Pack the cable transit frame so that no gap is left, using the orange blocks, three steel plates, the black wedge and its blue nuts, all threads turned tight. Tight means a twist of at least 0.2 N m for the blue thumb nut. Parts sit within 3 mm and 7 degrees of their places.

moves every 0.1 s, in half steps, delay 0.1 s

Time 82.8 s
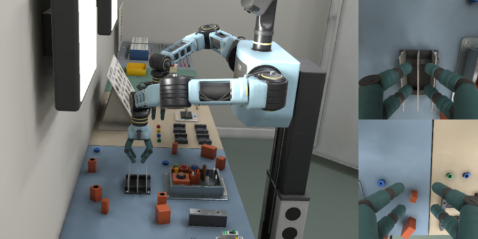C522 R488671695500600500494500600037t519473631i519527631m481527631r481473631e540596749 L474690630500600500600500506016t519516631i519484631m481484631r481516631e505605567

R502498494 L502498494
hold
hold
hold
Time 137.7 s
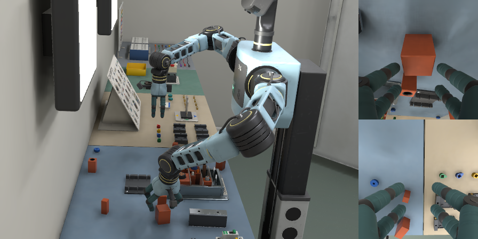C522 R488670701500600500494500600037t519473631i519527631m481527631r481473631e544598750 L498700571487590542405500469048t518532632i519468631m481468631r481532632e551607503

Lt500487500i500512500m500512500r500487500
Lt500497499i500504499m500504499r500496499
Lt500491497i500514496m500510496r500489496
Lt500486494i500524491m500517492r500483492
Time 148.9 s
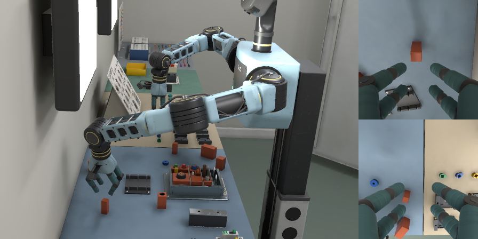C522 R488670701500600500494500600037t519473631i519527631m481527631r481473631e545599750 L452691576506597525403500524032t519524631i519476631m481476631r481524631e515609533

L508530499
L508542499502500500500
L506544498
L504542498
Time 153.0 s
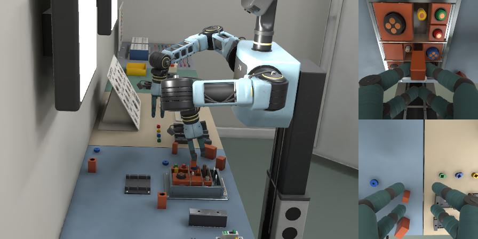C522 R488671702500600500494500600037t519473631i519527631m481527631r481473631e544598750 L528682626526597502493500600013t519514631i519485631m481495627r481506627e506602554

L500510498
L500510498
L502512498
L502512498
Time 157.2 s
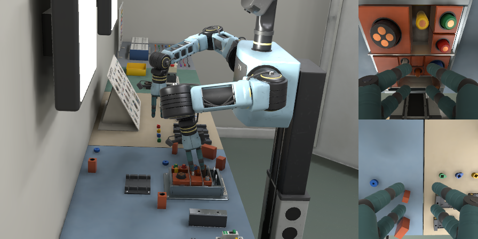C522 R488671702500600500494500600037t519473631i519527631m481527631r481473631e544598750 L528692626527596502494500600021t519520630i519482629m481480631r481520631e506608556

L484458475500472496500t500508500i500488500m500491500
L472466460502452494500t500503500i500500499
L461480445502436492500t500497500i500507500r500504500
L454492437502426492500i500507500
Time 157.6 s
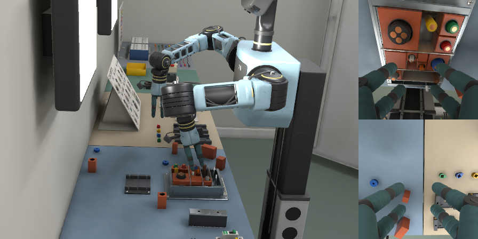C522 R488671702500600500494500600037t519473631i519527631m481527631r481473631e544598750 L526686623528596505482500598053t519532631i519463631m481472631r481527631e508605549

L450498433502422492500i500505500
L450500431504420492500
L450500433506420492500
L450500433506420494500
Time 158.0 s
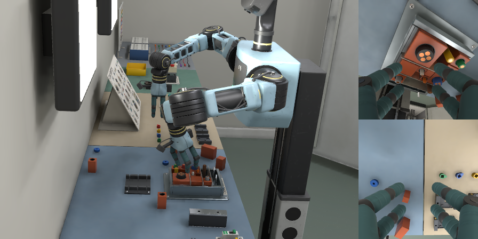C522 R488671701500600500494500600037t519473631i519527631m481527631r481473631e544598750 L516685611526594522436500577043t519529631i519470631m481471631r481529631e517605528

L450500433506422494500e563496426
L452498433506422496500e564490432
L452498433508422497500
L452500435508420499500
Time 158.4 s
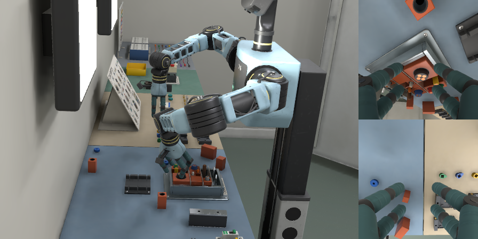C522 R488670701500600500494500600037t519473631i519527631m481527631r481473631e544598750 L507685601516592536409500540042t519529631i519471631m481471631r481529631e529604515

L454506437508420499500
L463514446506430500500
L474526462504454500500
L485530479
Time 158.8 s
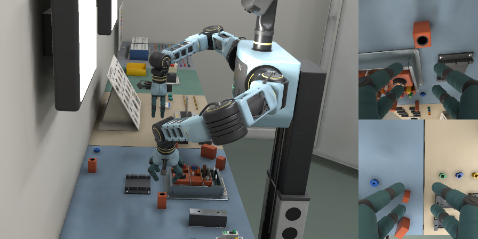C522 R488670701500600500494500600037t519473631i519527631m481527631r481473631e544598750 L500686592501590543400500501042t519529631i519471631m481471631r481529631e537604509

L493524490
L498512496
hold
hold
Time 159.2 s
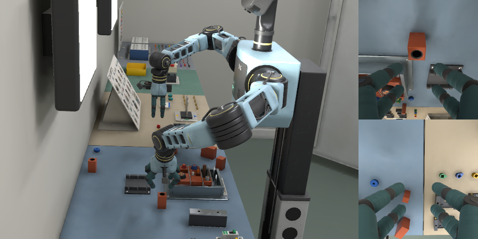C522 R487671701500600500494500600037t519473631i519527631m481527631r481473631e544598750 L497690589497590544400500492042t519529631i519471631m481471631r481529631e538606509

hold
hold
L502498500
L502498502
hold
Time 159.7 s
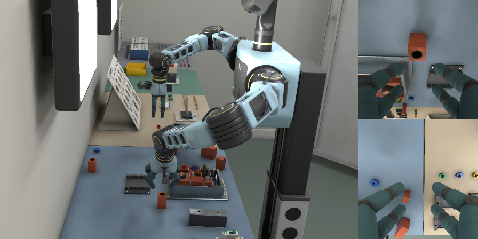C522 R488670701500600500494500600037t519473631i519527631m481527631r481473631e544598750 L497690589496590543400500492042t519529631i519471631m481471631r481529631e538606509

hold
hold
L504514498
L504530498
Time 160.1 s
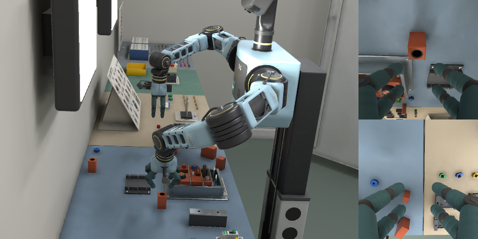C522 R488670701500600500494500600037t519473631i519527631m481527631r481473631e544598750 L497690589496590543400500492042t519529631i519471631m481471631r481529631e538606509

L504542498502500500500
L504544498
L504542498
L504536498t500493500i500506500m500506501r500493500
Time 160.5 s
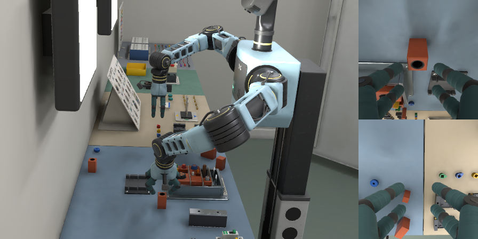C522 R488670701500600500494500600037t519473631i519527631m481527631r481473631e544598750 L498698589497590544400500492042t519529631i519471631m481471631r481529631e537609510

L504524500t500487500i500512500m500512501r500487500
Lt500487500i500513500m500512500r500487500
L502502500t500494500i500511500m500512500r500492500
Lt500499499i500500499m500507499r500494499
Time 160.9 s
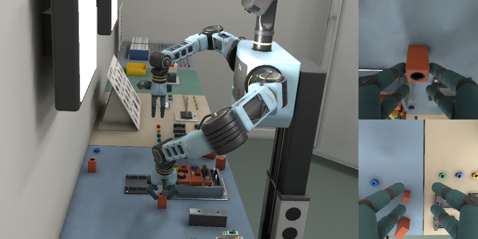C522 R488670701500600500494500600037t519473631i519527631m481527631r481473631e544598750 L498701589497590544400500492025t519520632i519478632m481481632r481518632e536611511

Lt500494498i500508497m500505498r500495498
Lt500487495i500517493m500512494r500486494
Lt500482493i500526489m500519490r500479490
L502496500t500481492i500527488m500518490r500481490
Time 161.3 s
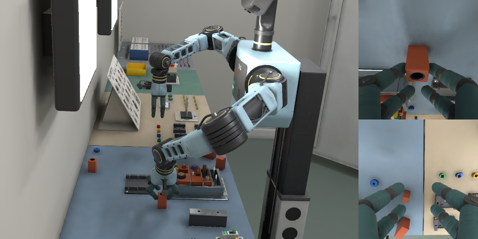C522 R488670701500600500494500600037t519473631i519527631m481527631r481473631e544598750 L498701589497590544400500492024t519519631i519479631m481490628r481509629e536611511

L502474500t500482493m500512494r500488493e500486498
L502448500i500528488r500489494e506474492
L504420506i500527489
L507404518
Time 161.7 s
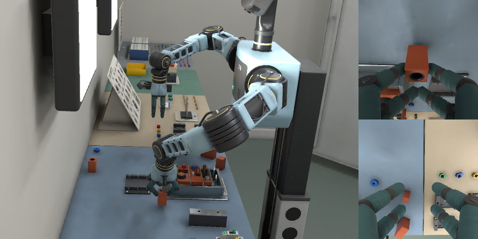C522 R488670701500600500494500600037t519473631i519527631m481527631r481473631e544598750 L498696589496590544400500492023t519518631i519479631m481494627r481505627e537609510

L515406545500502500500
L523420576
L533446610
L538470637e407494574
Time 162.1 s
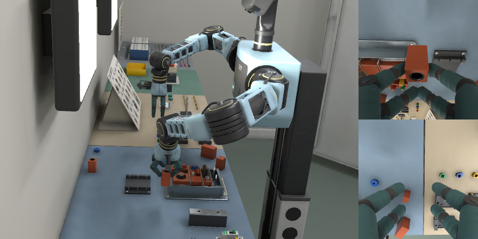C522 R488670701500600500494500600037t519473631i519527631m481527631r481473631e544598750 L500681597496590544400500492023t519518631i519479631m481494627r481505627e537603510

L543488649e396502600
L543496647502502500500
L537504619
L529512584
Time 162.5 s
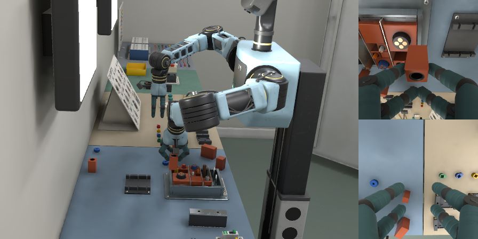C522 R487671702500600500494500600037t519473631i519527631m481527631r481473631e544598750 L506679621497590543400500493023t519518631i519479631m481494627r481505627e520603524

L515510545
hold
L504502502
hold
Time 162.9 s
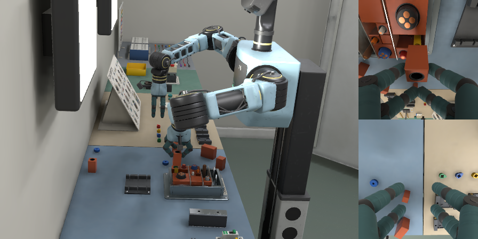C522 R488670702500600500494500600037t519473631i519527631m481527631r481473631e544598750 L509680630497590544400500494023t519518631i519479631m481494627r481505627e514606533

hold
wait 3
L502500496
hold
hold
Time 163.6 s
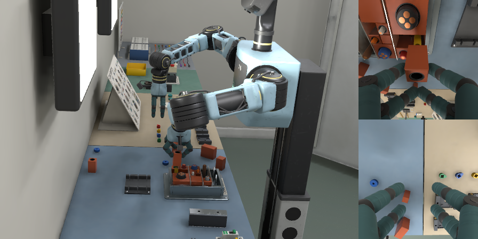C522 R488671702500600500494500600037t519473631i519527631m481527631r481473631e544598750 L509680630497590544400500494023t519518631i519479631m481494627r481505627e514606533

hold
L502500498
L502502498500500498500
L502506496502502498500
L502508496502502496500
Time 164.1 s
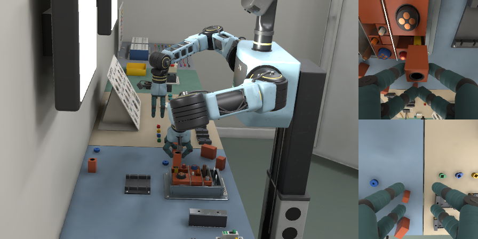C522 R488671702500600500494500600037t519473631i519527631m481527631r481473631e544598750 L509681630498590544400501494023t519518631i519479631m481494627r481505627e515607533

L502510496504502496500
L502510498t500484494i500528488
L504510498
L502512498
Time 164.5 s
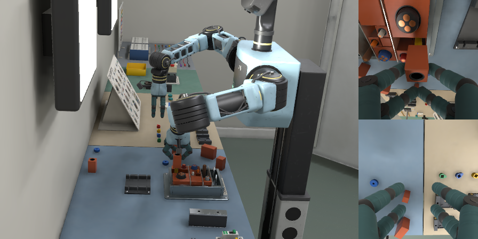C522 R488671701500600500494500600037t519473631i519527631m481527631r481473631e544598750 L509683629500589546400502495023t519518631i519479631m481494627r481505627e515608532

L502512498
L502512498
L502512498
L502512498
